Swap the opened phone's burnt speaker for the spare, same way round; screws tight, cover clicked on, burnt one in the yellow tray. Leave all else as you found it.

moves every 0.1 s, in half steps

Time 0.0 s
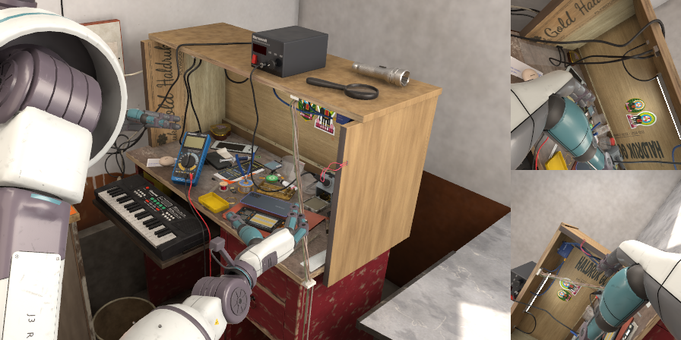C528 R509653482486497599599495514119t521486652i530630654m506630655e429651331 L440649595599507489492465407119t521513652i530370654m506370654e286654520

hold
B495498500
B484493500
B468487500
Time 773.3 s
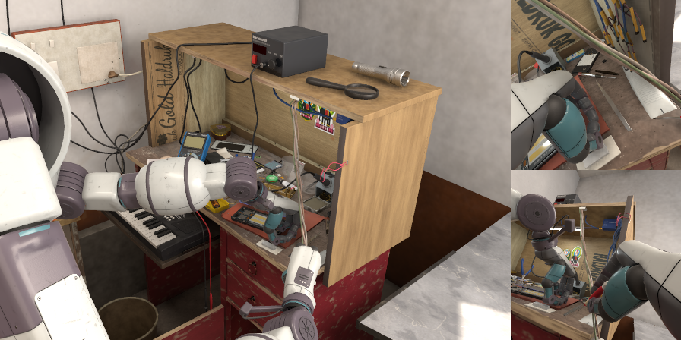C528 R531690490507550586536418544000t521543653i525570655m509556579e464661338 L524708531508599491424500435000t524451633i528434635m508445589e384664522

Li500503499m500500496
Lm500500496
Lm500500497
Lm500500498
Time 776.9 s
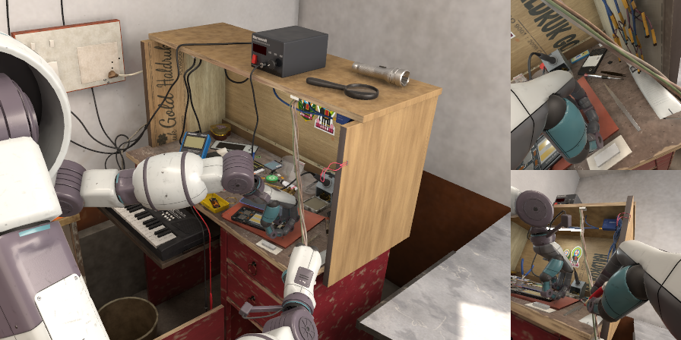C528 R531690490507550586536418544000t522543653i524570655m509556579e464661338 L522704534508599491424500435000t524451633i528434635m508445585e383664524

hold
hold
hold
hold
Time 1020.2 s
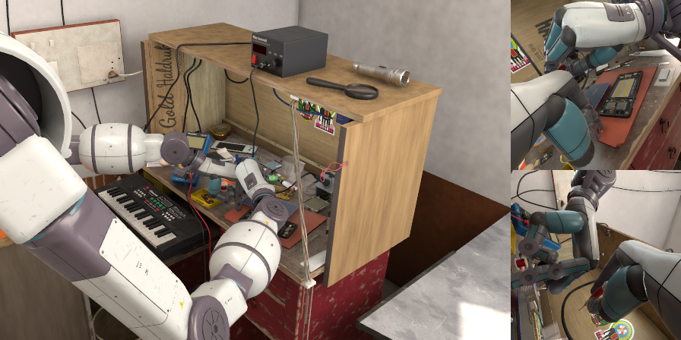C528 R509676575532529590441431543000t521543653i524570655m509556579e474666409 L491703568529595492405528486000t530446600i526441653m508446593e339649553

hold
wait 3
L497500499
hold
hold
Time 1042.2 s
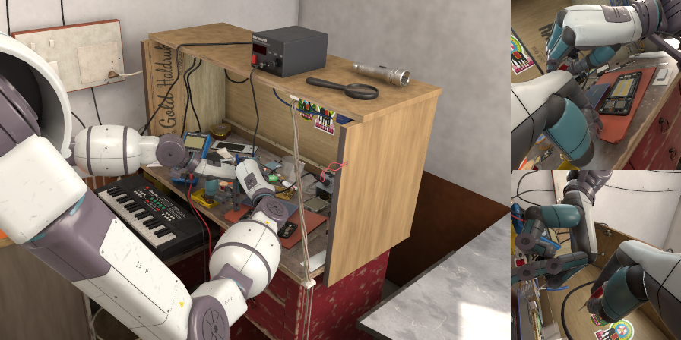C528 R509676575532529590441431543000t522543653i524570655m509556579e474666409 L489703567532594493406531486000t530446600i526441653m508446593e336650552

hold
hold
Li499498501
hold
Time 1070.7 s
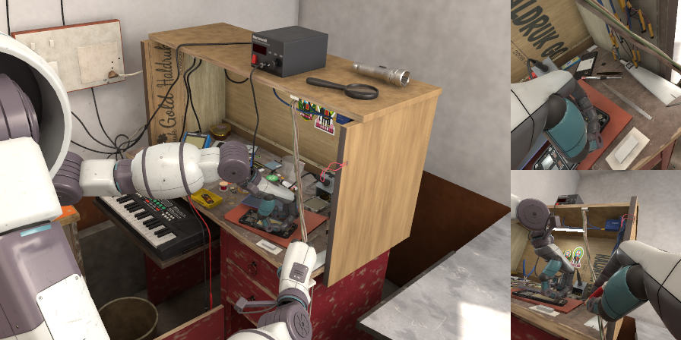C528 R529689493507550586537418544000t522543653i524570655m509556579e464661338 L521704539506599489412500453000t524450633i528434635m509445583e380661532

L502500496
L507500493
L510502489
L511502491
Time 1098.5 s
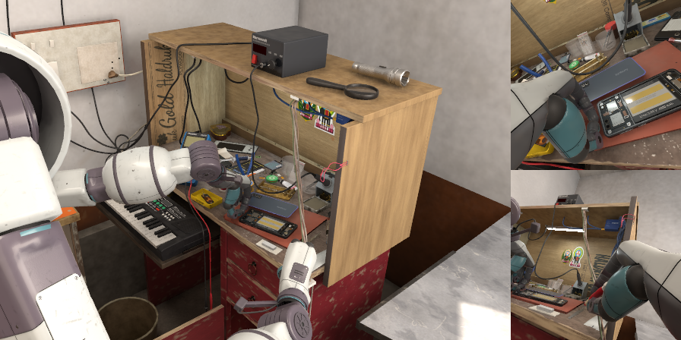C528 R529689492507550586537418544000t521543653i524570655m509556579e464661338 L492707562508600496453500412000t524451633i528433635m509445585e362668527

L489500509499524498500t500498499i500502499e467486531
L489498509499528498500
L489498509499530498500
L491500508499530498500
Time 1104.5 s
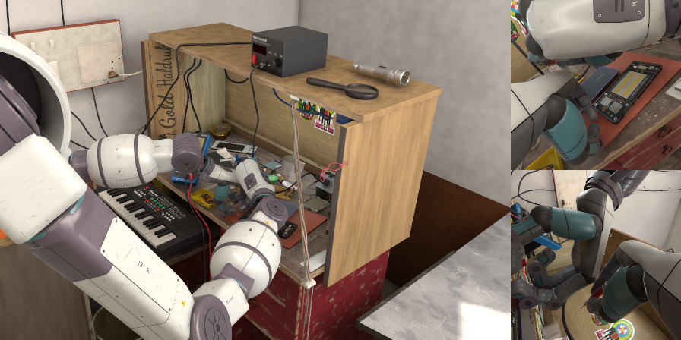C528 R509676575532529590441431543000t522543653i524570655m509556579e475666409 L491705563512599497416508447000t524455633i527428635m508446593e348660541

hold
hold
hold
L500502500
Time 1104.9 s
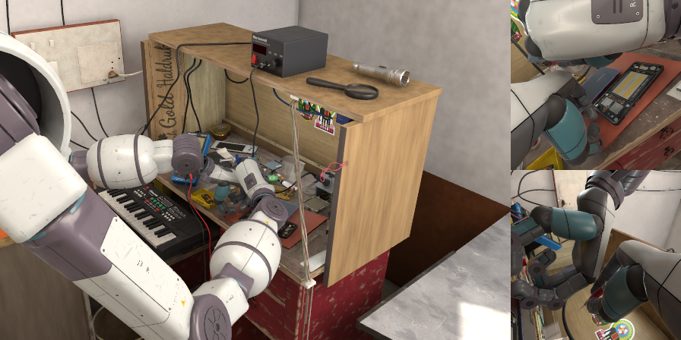C528 R509676575532529590441432543000t522543653i524570655m509556579e475665409 L491705563512599497416509447000t524455633i527428635m508446593e348660540

L499504498
L499508498
L500508500
L500508500
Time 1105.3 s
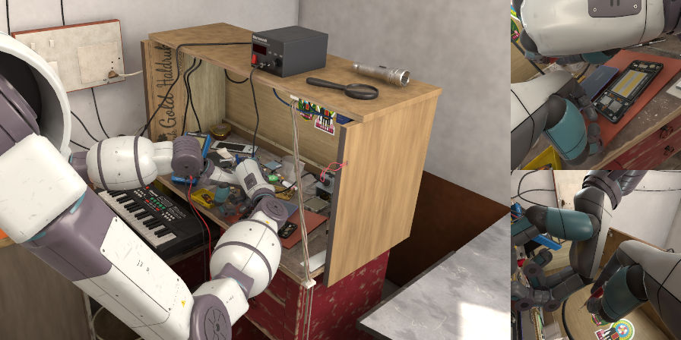C528 R509676575532529590441431543000t522543653i524570655m509556579e475665409 L491707563512599497416509447000t524455633i527428635m508446593e348660540

L500506500
hold
L500504500
hold
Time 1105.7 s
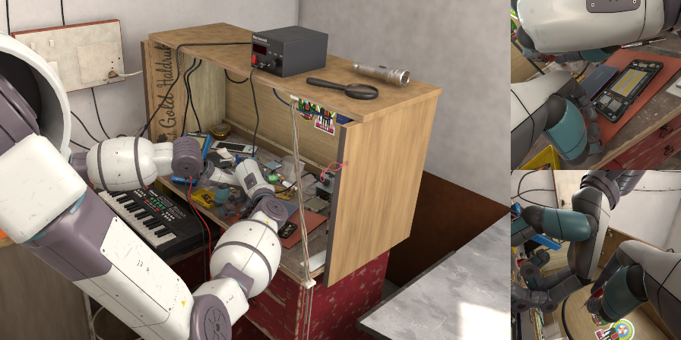C528 R509676575532529590441432543000t522543653i524570655m509556579e475665409 L491707563512599497416509447000t524455633i527428635m508446593e348660540

L500500500
hold
Lt501501501
hold
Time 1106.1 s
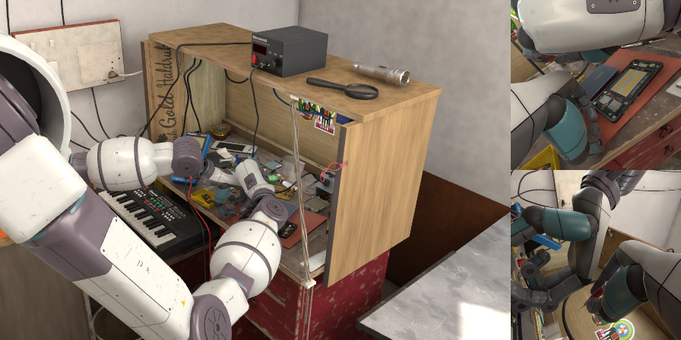C528 R509676575532529590441431543000t522543653i524570655m509556579e475665409 L491707563512599497416509447000t524455633i527428635m508446593e348660540

hold
hold
hold
L500502500
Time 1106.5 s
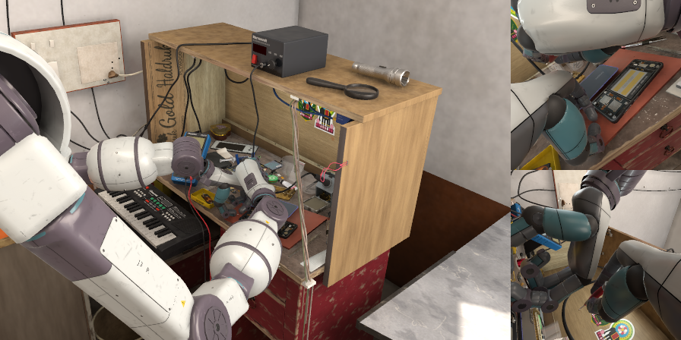C528 R509676575532529590441431543000t522543653i524570655m509556579e475665409 L491707563512599497416509447000t524455633i527428635m508446593e348660540

hold
hold
hold
hold
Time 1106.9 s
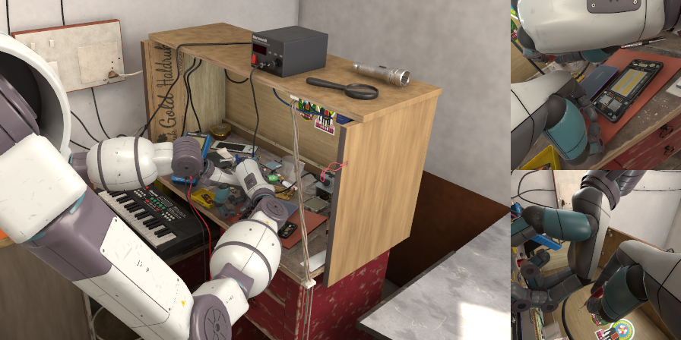C528 R509676575532529590441432543000t522543653i524570655m509556579e475665409 L491707563512599497416509447000t524455633i527428635m508446593e348660540

Lt500501501
hold
Lt499497500i500504500
Lt500495500i501505500
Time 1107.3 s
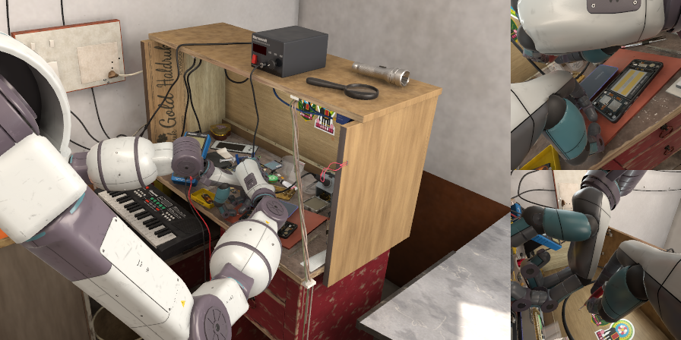C528 R509676575532529590441431543000t522543653i524570655m509556579e475665409 L491707563512599497416509447000t524454633i527430636m508446593e348660540

Li501505500
Lt500496500i500504500
L500502500t500500499i500502499
Lt500498499i500503498m500500497
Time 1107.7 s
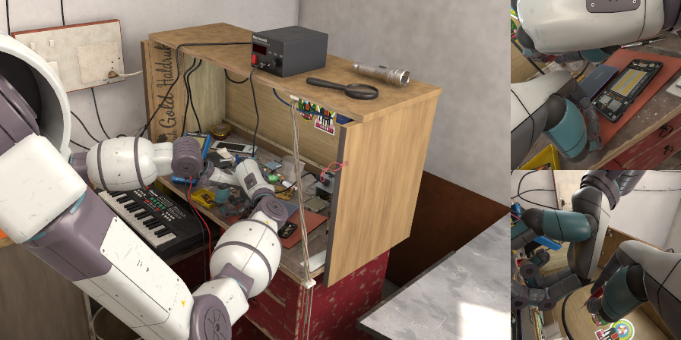C528 R509676575532529590441431543000t522543653i524570655m509556579e475665409 L491708563512599497416509447000t524451633i528434636m508446593e348660540

Li501503498m500501496
Lm500500496
Lm500500496
Lm500500496
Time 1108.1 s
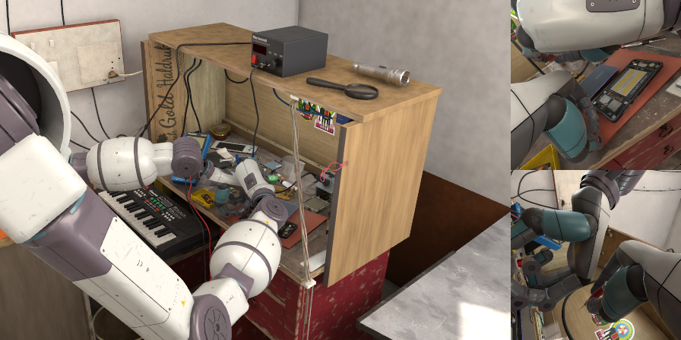C528 R509676575532529590441431543000t522543653i524570655m509556579e475665409 L491708563512599497416509447000t524451633i528434635m508446587e348660540

Lm500500497
L500500500
L500498500
L500496500
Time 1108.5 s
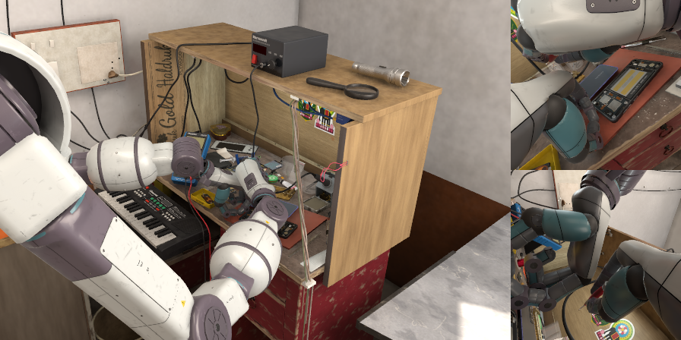C528 R509676575532529590441431543000t522543653i524570655m509556579e475666409 L491707563512599497416509447000t524451633i528434635m508446585e348660540

hold
Li500502499
hold
hold
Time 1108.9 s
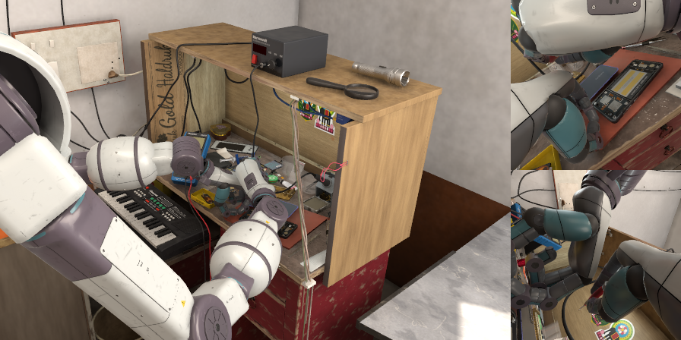C528 R509676575532529590441431543000t522543653i524570655m509556579e475665409 L491707563512599497416509447000t524451633i528434635m508446585e347660540

L499500503500504500500
L497498507500508500500
L495498510502510499500
L495500510502510499500
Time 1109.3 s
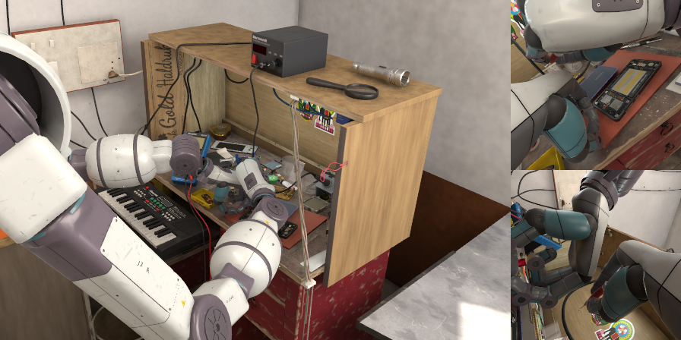C528 R509676575532529590441432543000t522543653i524570655m509556579e475665409 L490707564512599497413510452000t524451633i528434635m508446585e347659542

L494500509502510499500
L495498508499512498500
L497500507499518498500
L497500507500524500500
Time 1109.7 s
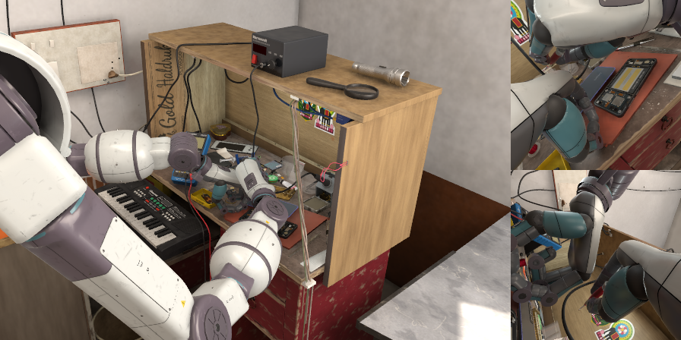C528 R509676575532529590441431543000t522543653i524570655m509556579e475665409 L489707565513599496408510461000t524451633i528434635m508446585e345656546

L499500503500530500500
L501498504499530498500
L499500503499530498500
L499500506499530498500i500503499
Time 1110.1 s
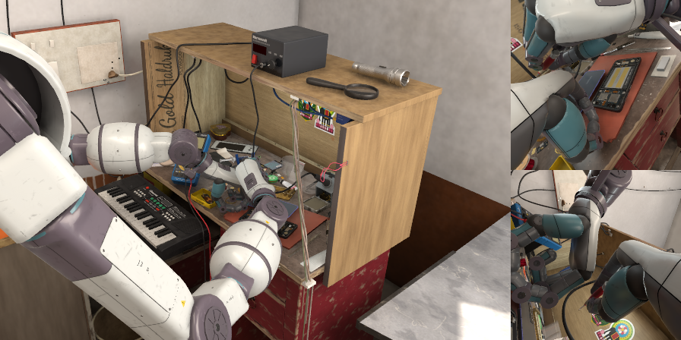C528 R509676575532529590441431543000t522543653i524570655m509556579e475666409 L489707566512599494402511481000t524451633i528434635m508446585e344649553

L501500504499532498500
L501500504497532499500m500499499
L501500504497530499500
L499500503499530498500m500500499
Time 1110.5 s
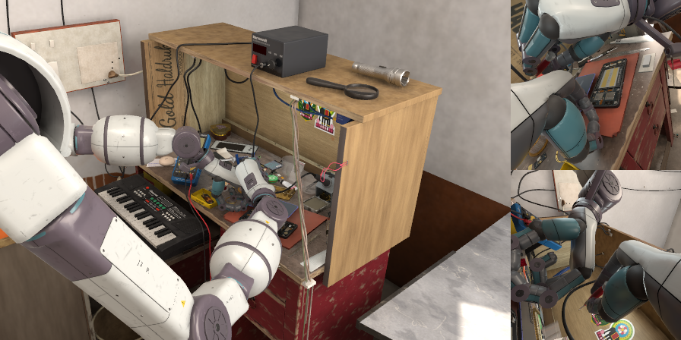C528 R509676575532529590441432543000t522543653i524570655m509556579e475665409 L489707567511599491401512503000t524451633i528434636m508445584e346643559

L499500503500530500500
L499500503500530500500m500500499
L502498503500530500500
L501500502498530501500
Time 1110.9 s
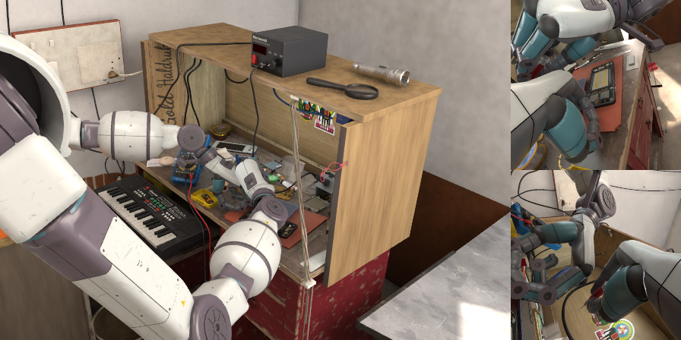C528 R509676575532529590441432543000t522543653i524570655m509556579e475665409 L489707567510599490403512521000t524451633i528434636m509445583e350640561

L501500502497520499500
hold
hold
Lm500500501
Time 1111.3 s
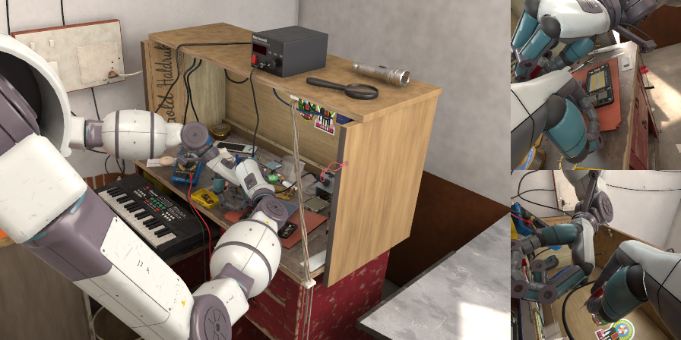C528 R509676575532529590441432543000t522543653i524570655m509556579e475666409 L489707567509599488405513530000t524451633i528434636m509445583e352640561

hold
L500502500m500500502
Rt500509497 L500504500501500502500
hold
hold
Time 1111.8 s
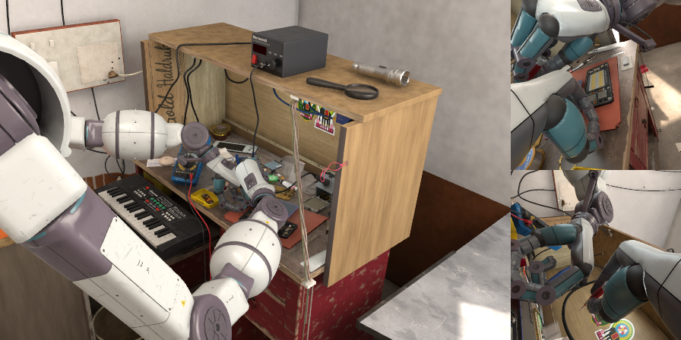C528 R509676575532529590441431543000t521543653i524570655m509556579e475665409 L489707567509599488405512530000t524451633i528434636m509445585e353640561

hold
Lt500499499i500500499m500500503
Lt500501500i500499500
Lt500504500i499496500m500499504
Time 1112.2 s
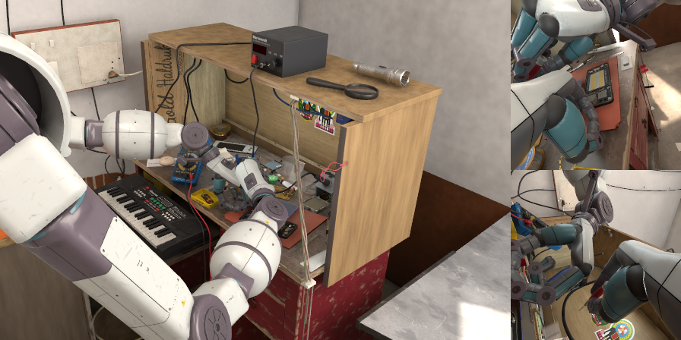C528 R509676575532529590441432543000t521543653i524570655m509556579e475665409 L489707567508599488405512530000t524451633i528433636m509445587e353640561

Lt500505500i499495500m500500503
Lt500503500m500500503
Lm500500502
Li500499500m500500502
hold
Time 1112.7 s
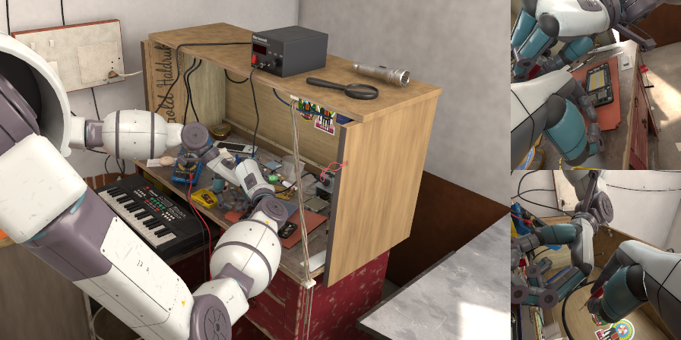C528 R509676575532529590441431543000t521543653i524570655m509556579e475665409 L489707567508599488405512530000t524455633i527429636m509445591e353640561

Lm500501502
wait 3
L500498500
L500496500
Rt502509498 L500496500
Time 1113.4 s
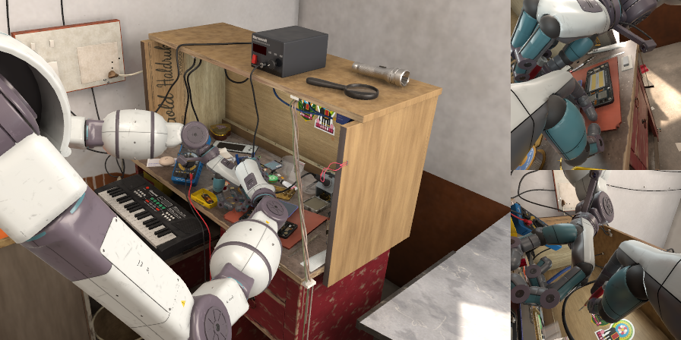C528 R509676575532529590441431543000t521543653i524570655m509556579e475665409 L489707567508599488405512530000t524456633i527428636m509446593e353640561

L500494500
L500492500
L500492500500496500500
L500494500500492500500
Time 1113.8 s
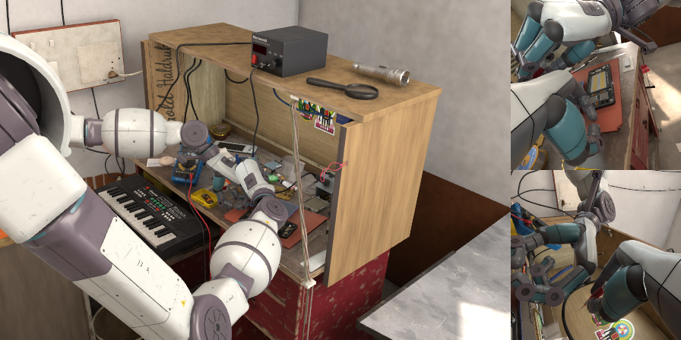C528 R509676575532529590441431543000t521543653i524570655m509556579e475665409 L489706567509599488405512528000t524456633i527428636m509446593e352640562

L498496501498484501500
L499496506497474502500
L497498507498468504500
L497498507498468504500e479500501
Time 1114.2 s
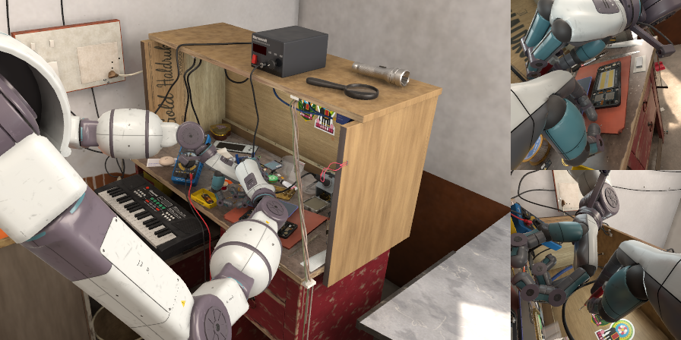C528 R509676575532529590441431543000t521543653i524570655m509556579e475665409 L489705568509599488401510513000t524455633i527428636m509446593e349640562

L495498508499468503500
L495500508499468503500
L496500505499468503500
L498500504499470503500
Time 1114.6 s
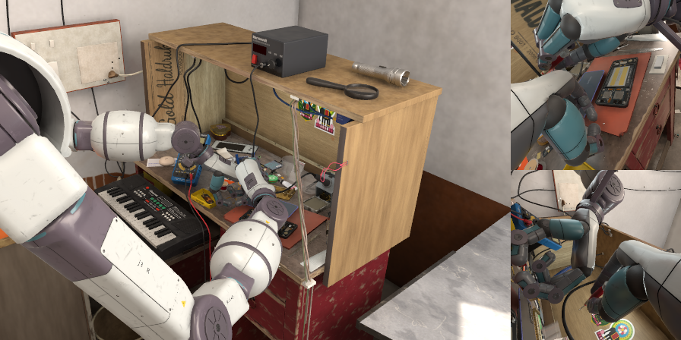C528 R509676575532529590441431543000t521543653i524570655m509556579e475666409 L488705570509599489401507487000t524455633i527428636m509446593e346641561

L499498503498480501500
hold
hold
hold
L493484493502502499500
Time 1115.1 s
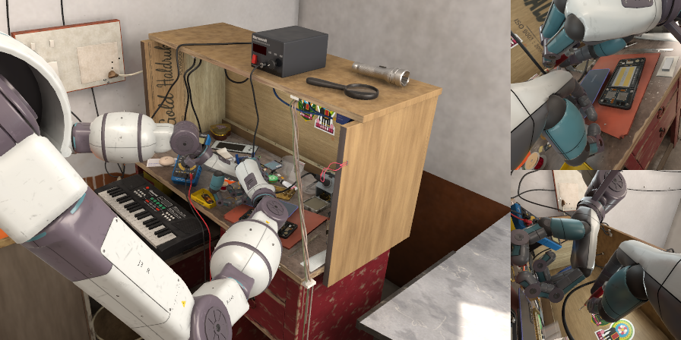C528 R509676575532529590441432543000t521543653i524570655m509556579e475666409 L488705570509599489402507481000t524455633i527428636m509446593e345643559

L483466485502502496500
L472460475502502492500
L467468467501504490500
L463474465502506489500
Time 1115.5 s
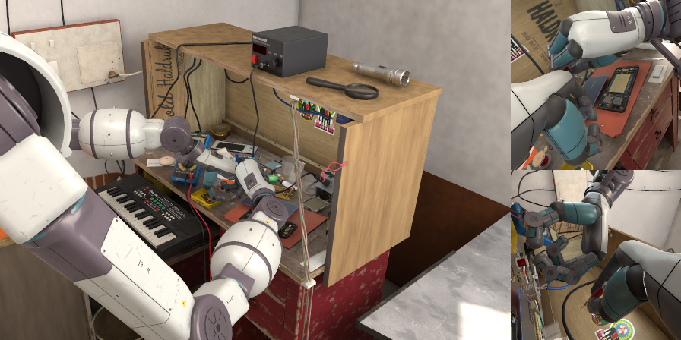C528 R509676575532529590441431543000t521543653i524570655m509556579e475666409 L483698565514599490402512483000t524455633i527428636m509446593e337642560

L465474468502504489500
L477484479500502493500
L492494491
hold
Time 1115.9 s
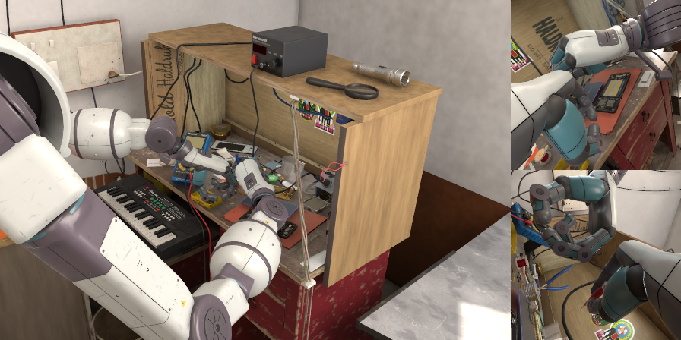C528 R509676575532529590441432543000t521543653i524570655m509556579e475666409 L479694561519598491403517485000t524455633i527428636m509446593e329641559

hold
hold
hold
Lt505498501i499496502m500500501
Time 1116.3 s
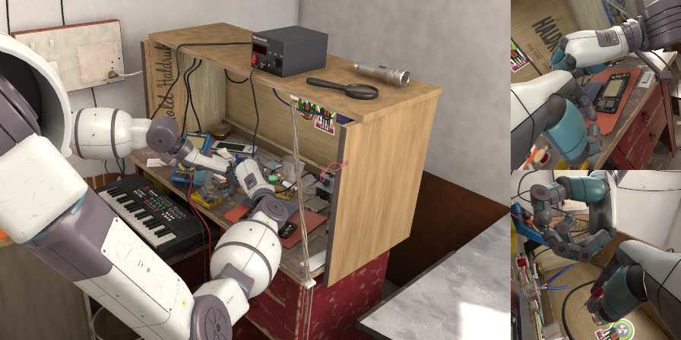C528 R509676575532529590441431543000t521543653i524570655m509556579e475666409 L479694561519598491403517485000t524455633i527428636m509446593e330641559

Lt529485502i497474511m499498518
Lt550466493i500434508m497462556
Lt551449477i509410486m495398551
Lt528441463i509428473m499377513
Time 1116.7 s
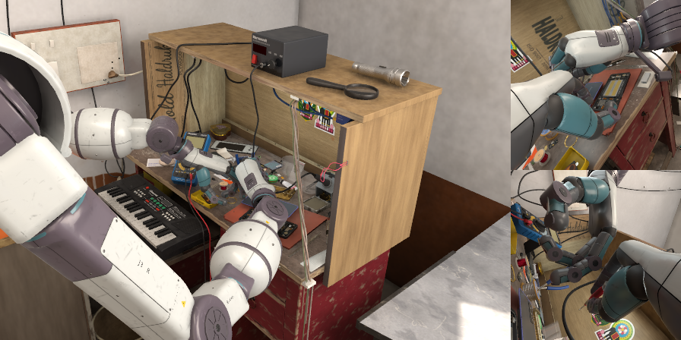C528 R509676575532529590441431543000t521543653i524570655m509556579e475666409 L479694561519598491403517485021t575424628i527361645m505404652e330641559

Lt499448463i510464477m501412480
Lt485467477i506488488
Lt491488490i503500501m501494494
Lt495508506i495526521m499526515
